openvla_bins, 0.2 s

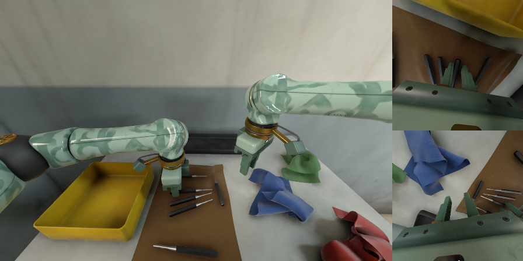R 152 106 383, 0 85 53, -76 34 -55, 31. L -66 190 424, -1 86 52, -7 -51 85, 19. Base. Head 0 32. Camera 1244, 0 -85 -52

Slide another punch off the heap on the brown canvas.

128 128 128 128 128 128 71 128 129 128 128 128 128 45 128 128 128 128 128
